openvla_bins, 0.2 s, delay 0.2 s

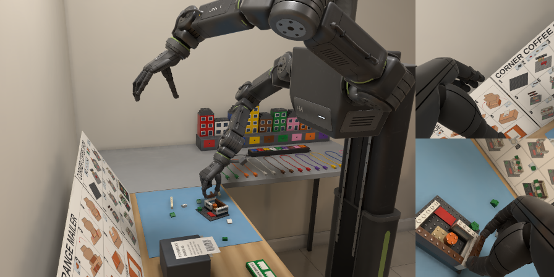R 10 198 1284, -2 96 29, -84 14 -52, 17, tips 13 18 105, 12 58 105, 6 38 53, -9 35 47, -18 34 43. L -131 -110 927, -1 96 29, 96 -7 27, 81, tips 13 10 103, 18 -89 104, 3 -90 105, -11 -90 102, -24 -88 86. Base. Camera 1412, 1 -96 -29

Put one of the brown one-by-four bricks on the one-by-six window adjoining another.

129 130 128 127 130 123 5 128 128 128 128 128 128 128 128 128 128 128 128 128 128 128 128 128 128 128 128 128 255 128 128 128 128 128 128 128 128 128 128 128 128 128 128 128 128 128 128
